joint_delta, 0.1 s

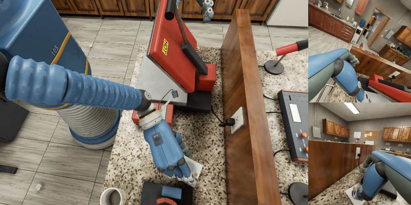R joints 124 16 20 96 59 68 -11, 853 -440 97, 55 -20 -81, 21 -90 38, 53, tips 27 21 198, 26 129 200, 11 70 119, -18 64 106. L joints 135 46 31 98 -15 -9 25, 809 230 255, 13 -83 -54, -96 -24 13, 154, tips 26 17 196, 37 -167 199, 7 -168 200, -22 -169 194. Torso joints 264. Camera 777 -536 781, -13 45 -88, 99 15 -7

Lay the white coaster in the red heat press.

R471501557422644543545499t500500500i500500500m500500500r500500500 L500501501500500499500500
